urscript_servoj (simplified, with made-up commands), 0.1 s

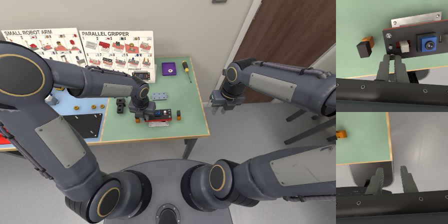R joints 14 1 18 120 -23 62 15, 337 -248 172, 0 0 -100, 0 -100 0, 32. L joints -23 31 0 115 -26 46 30, 381 84 78, 0 0 -100, -24 -97 0, 9. Torso joints 432. Base. Head -4 58. Camera 40 -5 671, 53 -4 -85, -7 -100 0
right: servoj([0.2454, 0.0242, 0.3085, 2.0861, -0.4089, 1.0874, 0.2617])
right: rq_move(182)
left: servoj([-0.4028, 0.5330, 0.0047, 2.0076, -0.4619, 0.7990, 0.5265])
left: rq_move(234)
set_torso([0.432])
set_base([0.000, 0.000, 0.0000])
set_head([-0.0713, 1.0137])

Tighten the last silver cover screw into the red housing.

left: servoj([-0.2996, 0.5369, 0.1201, 2.0037, -0.5354, 0.8241, 0.0743])
left: rq_move(241)
